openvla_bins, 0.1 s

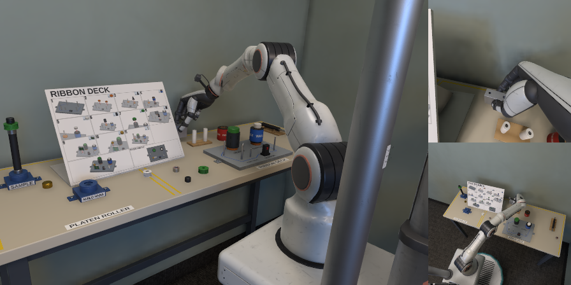R -150 -69 1376, -44 90 5, -54 -30 78, 8, tips 21 45 176, 23 86 178, 9 63 89, -14 60 80, -31 59 73. Base. Camera 450, 5 -95 -32

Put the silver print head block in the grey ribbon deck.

130 120 124 127 140 132 0 128 128 128 128 128 128 128 128 128 128 128 128 128 128 128 128 128 128
